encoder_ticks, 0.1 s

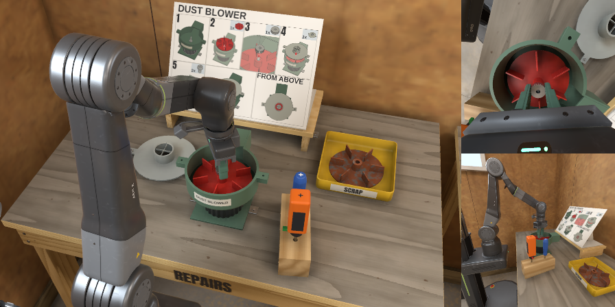R joints 4 22 101 0 57 -126, 447 -93 136, 0 0 -100, 85 53 0, 27. Torso joints 437. Base. Camera -324 -365 997, 68 22 -70, 28 -96 -3
2093,2297,3192,2045,2700,614,27,437,0,0,2048

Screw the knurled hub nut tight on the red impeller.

2096,2295,3193,2050,2699,899,0,437,0,0,2048
